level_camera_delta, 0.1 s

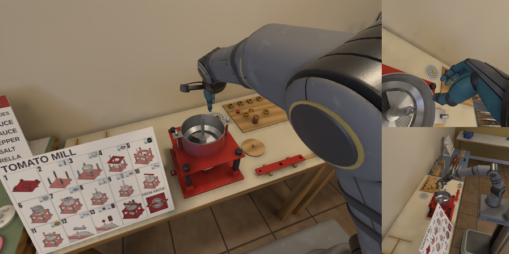R 44 364 500, 1 100 2, 11 -2 99, 29, tips 12 19 105, 18 60 105, 4 60 105. Base. Camera 1409, -4 68 73, 100 6 0

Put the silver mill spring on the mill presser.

R505518509500499501500t500499500i500500500m500501500 B500500500
